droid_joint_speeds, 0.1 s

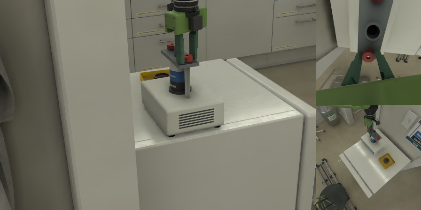R joints 2 46 76 0 58 -100, 1004 -39 190, 0 0 -100, -99 -14 0, 37. Torso joints 664. Base. Camera 1713 962 627, -47 -78 -42, -84 54 -4

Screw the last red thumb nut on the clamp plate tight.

[-0.01, 0.01, -0.02, 0.00, 0.02, -0.01, 0.84, 0.000, 0.000, 0.000, 0.00]
